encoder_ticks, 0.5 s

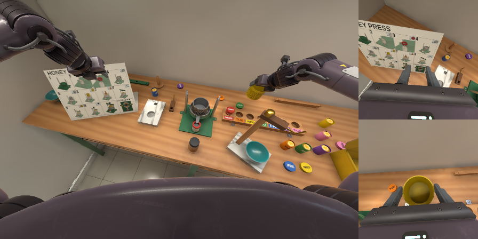R joints 107 73 -116 91 -45 -16 -62, 624 -472 205, 62 -16 -77, -25 -97 0, 83. L joints 119 61 -111 101 -71 -12 -40, 603 336 308, 55 12 -83, 21 -98 0, 39. Torso joints 808. Base. Camera 126 -4 656, 54 -2 -84, -4 -100 0
3260,2875,723,3080,1538,1867,1346,83,3405,2739,791,3201,1243,1911,1594,39,808,0,0,2048

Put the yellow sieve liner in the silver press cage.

3374,2839,764,3236,1371,1807,1510,78,3405,2739,791,3201,1243,1911,1594,39,808,0,0,2048
